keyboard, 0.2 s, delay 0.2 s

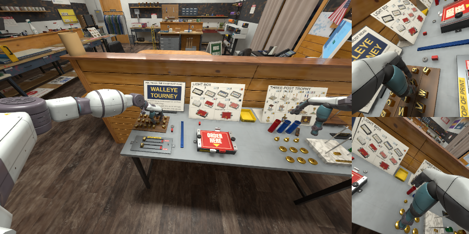R 625 396 412, 0 100 0, 12 0 99, 119, tips 21 -14 152, 30 130 154, 6 130 155. L -145 636 669, 0 100 -1, -82 0 -57, 15, tips 22 -33 154, 23 -83 155, 8 -54 93. Base. Head 7 42. Camera 688, 0 67 74, 100 0 0

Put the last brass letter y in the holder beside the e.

L> f5
